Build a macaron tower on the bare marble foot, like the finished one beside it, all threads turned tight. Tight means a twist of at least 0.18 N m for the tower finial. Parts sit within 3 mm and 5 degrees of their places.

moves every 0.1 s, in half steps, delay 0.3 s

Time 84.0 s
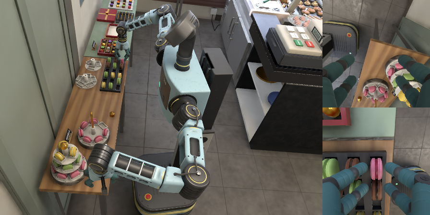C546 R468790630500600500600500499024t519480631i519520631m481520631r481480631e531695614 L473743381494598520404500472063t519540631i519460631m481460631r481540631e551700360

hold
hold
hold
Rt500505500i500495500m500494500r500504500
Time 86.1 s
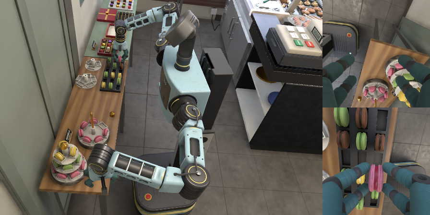C546 R467771600499600500599501513017t519484631i519517631m481516631r481482631e538689612 L473743381494598520404500472063t519540631i519460631m481460631r481540631e551700360

R496502325498464500500
R496506325498464500500
R496508325498466500500
R494510325498466500500
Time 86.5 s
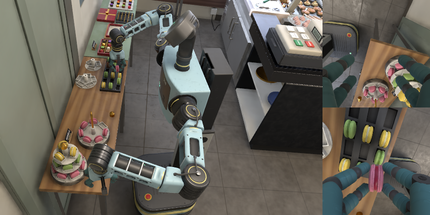C546 R465769572500600501595500532017t519484631i519517631m481516631r481482631e527695614 L473743381494598520404500472063t519540631i519460631m481460631r481540631e551700360

R494510327498466502500
R494512327498466502500
R496514327498466502500e362588393
R496518327498466500500
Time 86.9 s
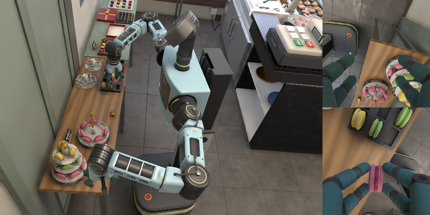C546 R464771544501600501587499549017t519484631i519517631m481516631r481482631e505710608 L473743381494598520404500472063t519540631i519460631m481460631r481540631e551700360

R496520327498468500500
R493522329498472500500
R489526335498478502500
R484528344498484502500
